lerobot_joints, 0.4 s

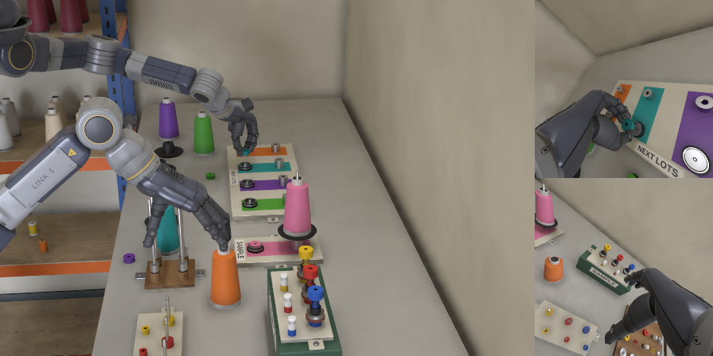R joints 74 65 -52 100 61 -92 7, 478 -405 1087, 0 0 -100, 100 -1 0, 96, tips 15 -12 123, 21 106 124, 4 106 125, -13 107 122, -28 104 102. L joints 51 75 -96 71 37 -70 83, 608 399 908, 3 3 -100, -64 -77 -4, 18, tips 15 -29 124, 24 -62 125, 7 -62 125, -10 -43 56, -22 -42 51. Torso joints 619. Base. Camera 530 -1515 1693, 6 91 -41, 100 -8 -1
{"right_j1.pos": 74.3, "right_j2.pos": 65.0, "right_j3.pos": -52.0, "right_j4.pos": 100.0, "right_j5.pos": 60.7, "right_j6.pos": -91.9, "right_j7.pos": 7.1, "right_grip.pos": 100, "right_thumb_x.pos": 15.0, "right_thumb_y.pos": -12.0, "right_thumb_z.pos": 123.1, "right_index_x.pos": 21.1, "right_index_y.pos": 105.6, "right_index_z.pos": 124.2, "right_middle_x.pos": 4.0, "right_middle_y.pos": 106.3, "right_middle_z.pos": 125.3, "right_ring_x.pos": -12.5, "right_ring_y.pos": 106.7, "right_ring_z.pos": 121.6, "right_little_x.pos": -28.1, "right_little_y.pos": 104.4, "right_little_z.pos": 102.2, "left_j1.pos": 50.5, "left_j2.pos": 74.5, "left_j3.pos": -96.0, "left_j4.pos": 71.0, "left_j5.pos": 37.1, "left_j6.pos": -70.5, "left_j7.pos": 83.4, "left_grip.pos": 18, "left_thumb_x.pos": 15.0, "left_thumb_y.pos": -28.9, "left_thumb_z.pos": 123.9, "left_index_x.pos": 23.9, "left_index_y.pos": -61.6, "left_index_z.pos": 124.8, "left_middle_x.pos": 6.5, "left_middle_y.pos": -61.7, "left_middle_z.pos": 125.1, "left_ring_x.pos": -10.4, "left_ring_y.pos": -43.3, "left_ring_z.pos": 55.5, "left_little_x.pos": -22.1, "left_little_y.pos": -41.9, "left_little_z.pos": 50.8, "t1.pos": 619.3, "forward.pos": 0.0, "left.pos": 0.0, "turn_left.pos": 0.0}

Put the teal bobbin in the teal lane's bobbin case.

{"right_j1.pos": 74.3, "right_j2.pos": 65.0, "right_j3.pos": -52.0, "right_j4.pos": 100.0, "right_j5.pos": 60.7, "right_j6.pos": -91.9, "right_j7.pos": 7.1, "right_grip.pos": 100, "right_thumb_x.pos": 14.9, "right_thumb_y.pos": -12.0, "right_thumb_z.pos": 123.1, "right_index_x.pos": 21.1, "right_index_y.pos": 105.6, "right_index_z.pos": 124.2, "right_middle_x.pos": 3.9, "right_middle_y.pos": 106.3, "right_middle_z.pos": 125.3, "right_ring_x.pos": -12.6, "right_ring_y.pos": 106.7, "right_ring_z.pos": 121.6, "right_little_x.pos": -28.2, "right_little_y.pos": 104.3, "right_little_z.pos": 102.2, "left_j1.pos": 50.3, "left_j2.pos": 73.7, "left_j3.pos": -96.3, "left_j4.pos": 70.2, "left_j5.pos": 36.3, "left_j6.pos": -69.6, "left_j7.pos": 83.5, "left_grip.pos": 3, "left_thumb_x.pos": 15.9, "left_thumb_y.pos": -39.3, "left_thumb_z.pos": 120.7, "left_index_x.pos": 22.9, "left_index_y.pos": -55.9, "left_index_z.pos": 123.2, "left_middle_x.pos": 6.3, "left_middle_y.pos": -56.0, "left_middle_z.pos": 123.0, "left_ring_x.pos": -10.6, "left_ring_y.pos": -43.7, "left_ring_z.pos": 55.4, "left_little_x.pos": -21.7, "left_little_y.pos": -41.8, "left_little_z.pos": 50.7, "t1.pos": 619.3, "forward.pos": -0.1, "left.pos": 0.0, "turn_left.pos": 0.0}
